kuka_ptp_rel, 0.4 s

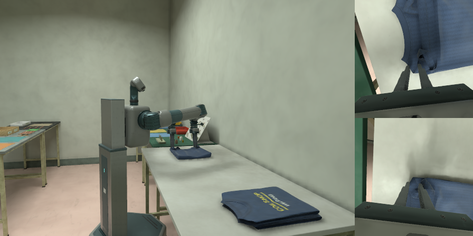R joints 98 3 -111 70 -78 80 86, 676 16 31, 1 -12 -99, -36 -93 11, 30. L joints 82 35 -86 124 86 -87 67, 473 97 31, -4 -11 -99, -37 -92 11, 27. Torso joints 611. Base. Camera -736 -1637 520, 59 80 -11, 81 -59 1

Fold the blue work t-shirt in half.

R: PTP_REL {A1 -0.73, A2 1.10, A3 1.61, A4 0.27, A5 0.03, A6 -2.87, A7 -0.60}
R: GRIP(34.1)
L: PTP_REL {A1 1.41, A2 -0.86, A3 -1.38, A4 0.08, A5 -0.92, A6 -3.14, A7 1.10}
L: GRIP(34.6)
